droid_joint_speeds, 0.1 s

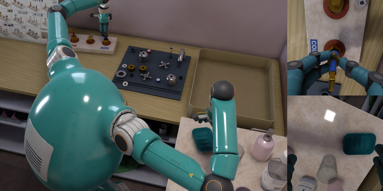R joints 10 95 43 127 -67 112 166, 303 -382 254, 0 1 -100, 50 87 0, 126, tips 0 -75 146, 12 74 147, -12 74 147. L joints 77 88 -59 68 -83 86 40, 506 562 100, -3 0 -100, 75 66 -2, 8, tips 0 13 144, 12 -13 146, -12 -12 146. Torso joints 421. Base. Camera -335 -725 1187, 46 51 -73, 75 -66 1

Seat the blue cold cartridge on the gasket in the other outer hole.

[0.00, 0.01, -0.01, 0.00, 0.00, -0.01, 0.00, 0.00, 0.000, 0.000, 0.000, 0.000, 0.000, 0.000, 0.000, 0.000, 0.000, -0.03, -0.02, -0.01, -0.02, 0.00, -0.04, -0.01, 1.00, 0.000, 0.000, 0.000, 0.000, 0.000, 0.000, 0.000, 0.000, 0.000, 0.000, 0.000, 0.000, 0.00]
